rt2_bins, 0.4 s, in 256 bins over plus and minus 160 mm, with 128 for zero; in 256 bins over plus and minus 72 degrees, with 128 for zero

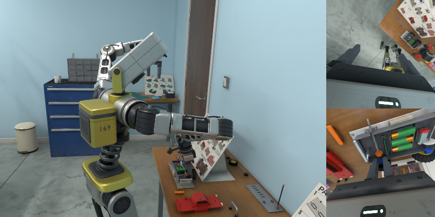R 379 -126 66, 20 -11 -97, 46 89 0, 15. L 420 312 518, 0 0 -100, 0 -100 0, 110. Base. Camera -400 -933 721, 57 78 -27, 81 -58 4

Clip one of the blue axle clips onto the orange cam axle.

0 128 128 128 128 128 128 186 128 128 128 128 128 128 0 128 128 128
